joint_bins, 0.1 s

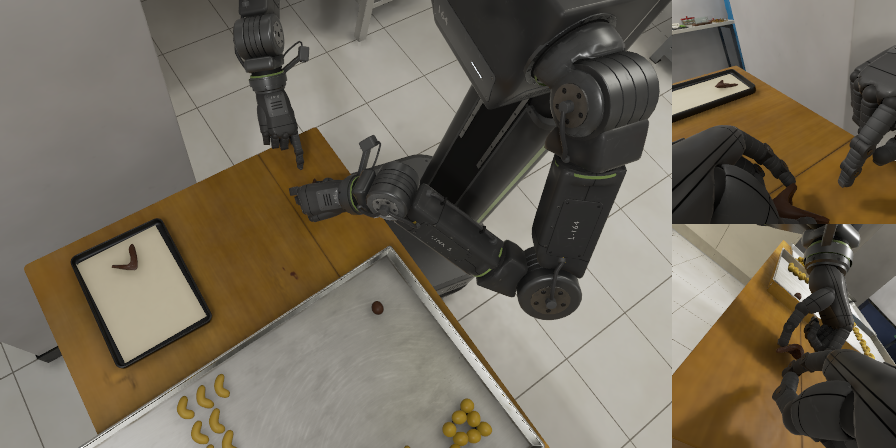R joints 68 47 -97 113 88 -34 -31, 397 -47 804, 1 12 -99, 4 99 12, 0, tips 28 65 79, 24 92 102, 4 33 54, -9 32 49, -19 31 46. L joints 2 35 -33 131 24 -62 58, 390 57 809, -5 -54 -84, -100 6 2, 17, tips 17 -18 105, 18 -59 105, 5 -36 59, -8 -35 52, -18 -34 47. Torso joints 683. Base. Camera 581 437 1610, -24 -34 -91, -92 37 11

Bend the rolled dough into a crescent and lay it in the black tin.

128 128 128 128 129 128 127 0 128 128 128 128 128 128 128 128 128 128 128 128 128 128 128 128 128 128 128 128 128 128 47 128 128 128 128 128 128 128 128 128 128 128 128 128 128 128 128 128 128 128
